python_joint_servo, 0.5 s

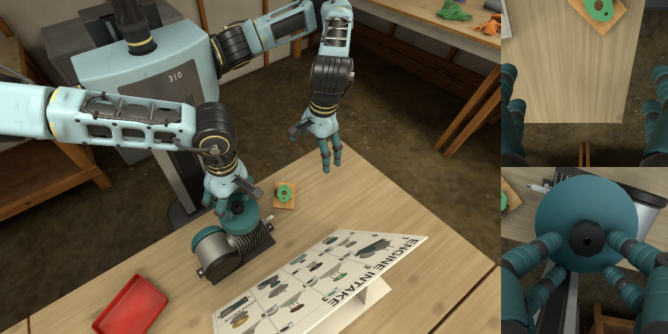R joints 133 9 -121 94 133 -70 138, 427 1 231, 0 0 -100, 29 -96 0, 38, tips 18 -27 131, 19 27 131, -19 26 131, -19 -26 131. L joints 131 64 -122 118 107 -88 48, 410 265 215, -1 0 -100, -100 1 1, 112, tips 19 66 131, 19 -66 131, -19 -66 131, -19 66 131. Torso joints 653. Base. Camera 706 -87 723, -54 28 -79, 54 84 -7
right.servo_j([2.314, 0.161, -2.117, 1.644, 2.325, -1.227, 2.407])
right.gripper.move(0.038)
right.move_thumb(0.018, -0.027, 0.131)
right.move_index(0.019, 0.027, 0.131)
right.move_middle(-0.019, 0.026, 0.131)
right.move_ring(-0.019, -0.026, 0.131)
left.servo_j([2.285, 1.120, -2.131, 2.059, 1.873, -1.529, 0.840])
left.gripper.move(0.112)
left.move_thumb(0.019, 0.066, 0.131)
left.move_index(0.019, -0.066, 0.131)
left.move_middle(-0.019, -0.066, 0.131)
left.move_ring(-0.019, 0.066, 0.131)
torso.move(0.653)
base.move(0.000, 0.000, 0.000)

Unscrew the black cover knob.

right.servo_j([2.334, 0.141, -2.139, 1.641, 2.355, -1.208, 2.554])
right.gripper.move(0.036)
right.move_thumb(0.018, -0.025, 0.131)
right.move_index(0.019, 0.024, 0.131)
right.move_middle(-0.019, 0.024, 0.131)
right.move_ring(-0.019, -0.024, 0.131)
left.servo_j([2.285, 1.121, -2.132, 2.060, 1.872, -1.527, 0.840])
